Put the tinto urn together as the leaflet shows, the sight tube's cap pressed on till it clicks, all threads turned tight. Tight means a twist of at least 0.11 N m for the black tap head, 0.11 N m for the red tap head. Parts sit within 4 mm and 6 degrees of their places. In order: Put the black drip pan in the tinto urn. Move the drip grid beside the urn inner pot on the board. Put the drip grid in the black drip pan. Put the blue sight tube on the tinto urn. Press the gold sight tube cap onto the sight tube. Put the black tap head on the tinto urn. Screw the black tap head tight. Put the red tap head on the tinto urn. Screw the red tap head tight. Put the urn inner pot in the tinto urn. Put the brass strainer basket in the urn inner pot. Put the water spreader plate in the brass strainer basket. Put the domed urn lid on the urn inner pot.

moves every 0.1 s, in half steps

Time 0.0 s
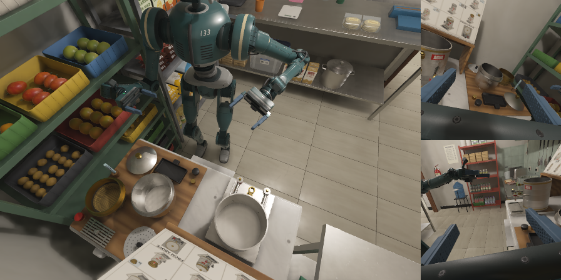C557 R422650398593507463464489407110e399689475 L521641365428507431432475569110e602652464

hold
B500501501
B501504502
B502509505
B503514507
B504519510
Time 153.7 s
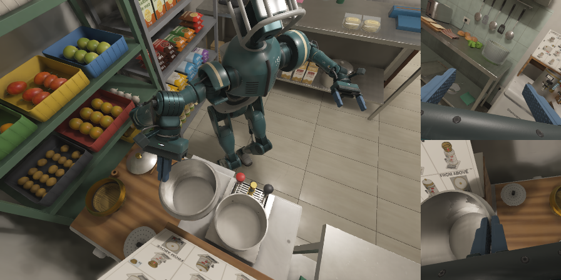C557 R460624299482577440405502531005e427636367 L648664391497507400403475501110e636674519

R600474443498482496500e570496416
R600488441498482498500e565490434
R600500439498484498500
R596512442498484496500
R592522448498484496500
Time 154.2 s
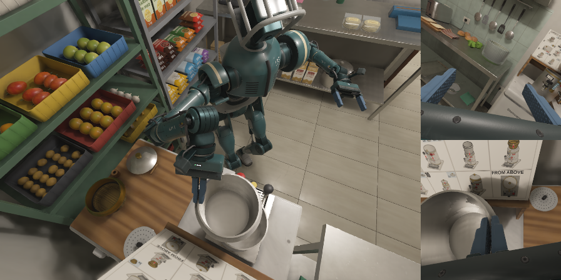C557 R484624284490578438402502518005e446635349 L648664391497507400403475501110e636674519

R569524463498488496500
R546522477498492496500
R521512491
hold
hold
hold
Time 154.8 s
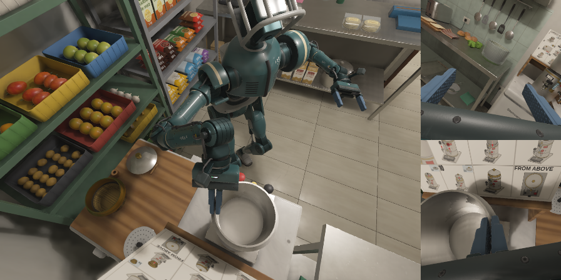C557 R494629278495577437401503512005e451636345 L648664391497507400403475501110e636674519

R500496500498500496500
R500500500
R502514502
R502530504
R502540504
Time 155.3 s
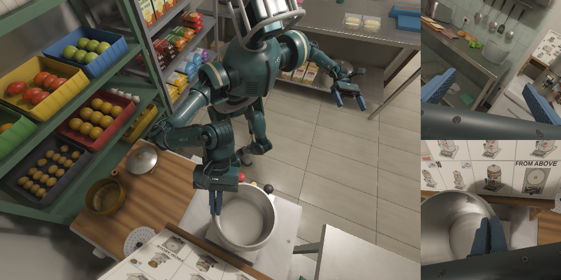C557 R495633278495577436401504512005e449638346 L648664391497507400403475501110e636674519

R502544502500498496500
R502550502
R500556502500500498500
R500562504
R500564502
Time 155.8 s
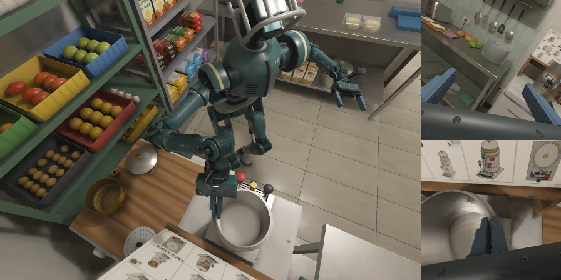C557 R495649278496577437401504512005e444643350 L648664391497507400403475501110e636674519

R502554502
R502538502
R502524502
R500516502
R500508502
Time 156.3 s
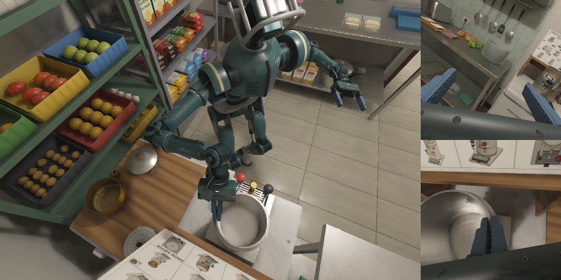C557 R495658278496577436401504511005e441645353 L648664391497507400403475501110e636674519

hold
hold
hold
R502502500502500500528
hold
hold
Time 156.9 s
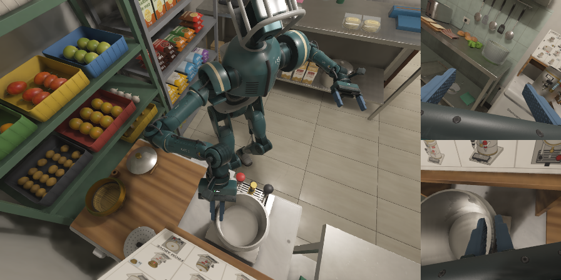C557 R495658278495577437401503512020e441645353 L648664391497507400403475501110e636674519

hold
hold
hold
R500488500
R500466500
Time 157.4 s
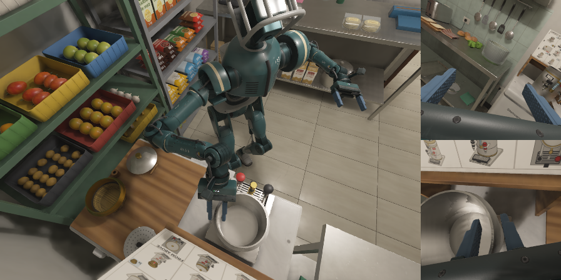C557 R495657278495577437401504512033e441645352 L648664391497507400403475501110e636674519

R494446504500506500500
R482438507500516500500
R457448515500524502500
R432472526500528502500
R412494532500528502504
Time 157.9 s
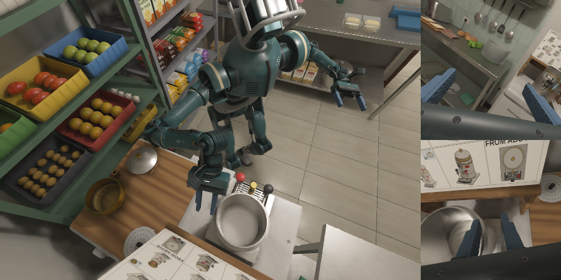C557 R484645283484577439404503529033e441642352 L648664391497507400403475501110e636674519

R401510535500522502500
R399520535500516502500
R397524535500514500500
R399526535500512500500
R401528535502510500500
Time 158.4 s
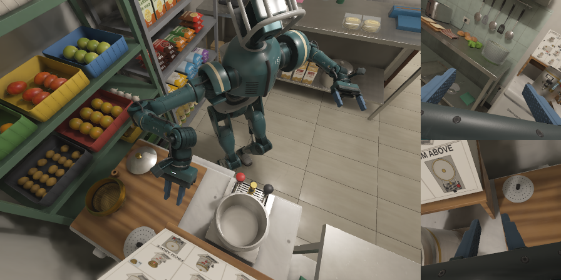C557 R460650291475577441409503542035e424637372 L648664391497507400403475501110e636674519

R401528535502510500500
R402528533500510500500e468472590
R400528533500510502500
R400528533500510502500
R402530533502510500500
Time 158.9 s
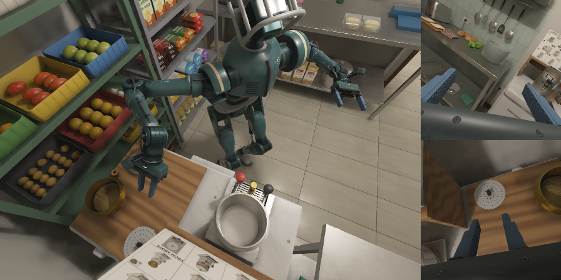C557 R431658301469577444414502551037e416629396 L648664391497507400403475501110e636674519

R402532533502512500500
R400532533500514500500
R402532531500512500500e497500552
R404532532500512502500
R404534532500514502500
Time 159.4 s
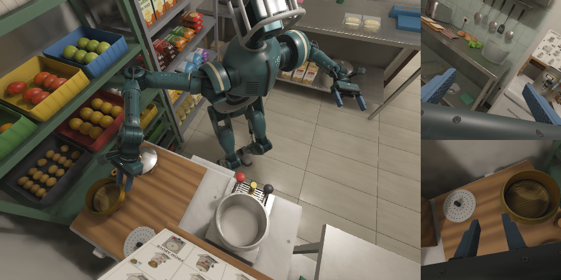C557 R405667310463577448420501560037e415626411 L648664391497507400403475501110e636674519

R402536533500516502500
R402536533500516500500
R402538531502516500500e499510514
R404538530502516502500
R404538530500516502500
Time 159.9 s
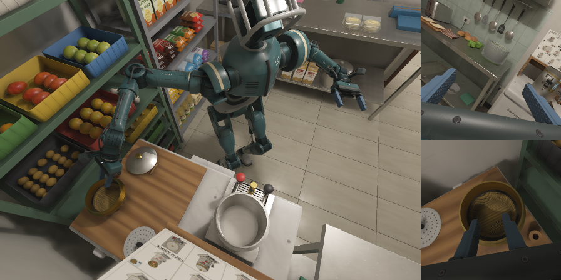C557 R381677317456577454429501570037e415627417 L648664391497507400403475501110e636674519

R410534530500516502500
R424530527500514500500
R445522518500510500500
R465514512
hold
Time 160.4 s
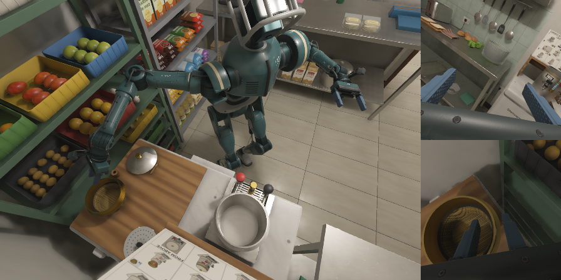C557 R363684323451577459436501577037e415629416 L648664391497507400403475501110e636674519

hold
hold
hold
R494518496
R488538493
